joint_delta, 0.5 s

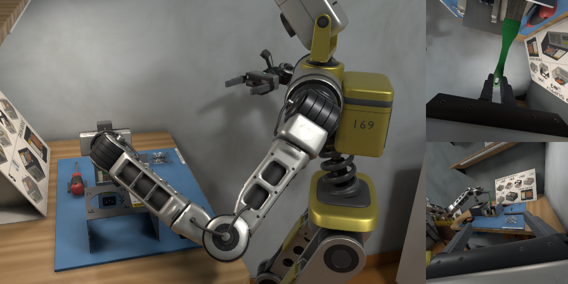R joints -38 30 55 134 -51 69 -58, 284 -285 208, 60 80 -7, 80 -60 -4, 110. L joints 29 40 -12 98 -78 57 132, 540 175 197, 49 -85 -17, 87 50 0, 15. Torso joints 415. Base. Camera 49 1090 612, 21 -89 -40, -97 -24 2

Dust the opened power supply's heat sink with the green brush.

R500501500500500499501500 L482508500528489487509485 B500500500
